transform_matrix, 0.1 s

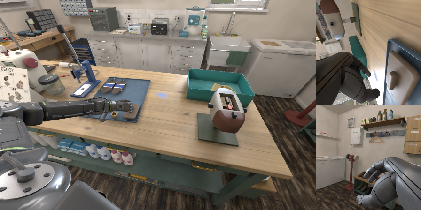R 487 -412 1079, 79 8 -61, 45 -75 48, 34, tips 12 16 104, 20 62 105, 5 62 105, -8 33 55, -18 32 50. L 538 440 959, 78 24 -58, -30 95 -1, 18, tips 13 -18 104, 13 -60 105, 5 -37 62, -8 -34 56, -18 -33 50. Base. Head 27 42. Camera 127 39 1472, 66 33 -68, 45 -89 0
right matrix: 0.427 0.447 0.786 0.487 0.652 -0.755 0.075 -0.412 0.627 0.480 -0.614 1.079; gripper: 0.034; thumb: 0.012 0.016 0.104; index: 0.020 0.062 0.105; middle: 0.005 0.062 0.105; ring: -0.008 0.033 0.055; little: -0.018 0.032 0.050
left matrix: -0.550 -0.302 0.779 0.538 -0.184 0.953 0.240 0.440 -0.815 -0.011 -0.580 0.959; gripper: 0.018; thumb: 0.013 -0.018 0.104; index: 0.013 -0.060 0.105; middle: 0.005 -0.037 0.062; ring: -0.008 -0.034 0.056; little: -0.018 -0.033 0.050
base: 0.000 0.000 0.000
head: 0.469 0.739

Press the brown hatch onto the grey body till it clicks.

right matrix: 0.427 0.447 0.786 0.487 0.651 -0.756 0.076 -0.412 0.628 0.479 -0.613 1.079; thumb: 0.012 0.015 0.104; middle: 0.006 0.062 0.105; little: -0.017 0.032 0.049
left matrix: -0.554 -0.299 0.777 0.537 -0.175 0.954 0.243 0.441 -0.814 -0.002 -0.581 0.957; middle: 0.005 -0.037 0.063; little: -0.018 -0.033 0.051
